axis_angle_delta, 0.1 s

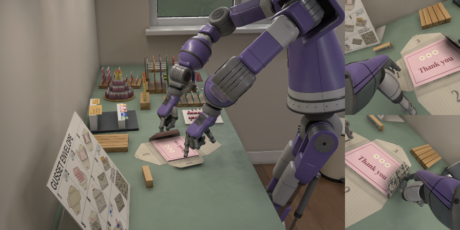R 461 -27 24, -24 -12 -96, 71 66 -26, 0, tips 33 78 94, 29 110 121, 5 40 64, -10 38 59. L 324 163 48, -11 -23 -97, -72 -65 24, 72, tips 15 12 123, 16 -106 124, 6 -44 74, -10 -40 66. Base. Camera 104 1533 730, 21 -90 -37, -97 -22 -1

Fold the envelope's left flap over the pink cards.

right position: -0.2 -0.2 -0.3; rotation: -0.84 0.53 -0.10 1.0; thumb: 0.0 0.0 0.1; index: -0.1 -0.3 0.2; middle: 0.0 0.0 0.0; ring: 0.0 0.0 0.0
left position: -2.2 3.3 0.5; rotation: -0.55 0.45 0.71 5.7; gripper: 7.2; thumb: 0.0 0.0 0.0; index: 0.0 0.0 0.0; middle: 0.0 0.0 0.0; ring: 0.0 0.0 0.0
base: 0.0 0.0 0.0
